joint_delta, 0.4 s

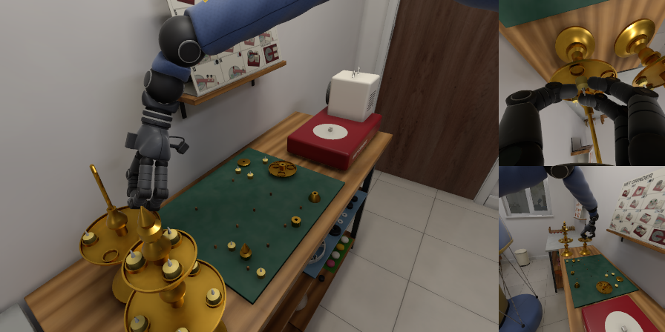R joints 108 31 -120 90 -37 30 1, 874 -33 982, 0 54 -84, -94 29 19, 7, tips 0 -18 158, 15 18 160, -15 5 159. Torso joints 685. Base. Camera 421 185 1373, 47 -67 -57, -84 -55 -5

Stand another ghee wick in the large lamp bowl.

R487502503488507511496493t500503499i500495498m500500500 B500500500
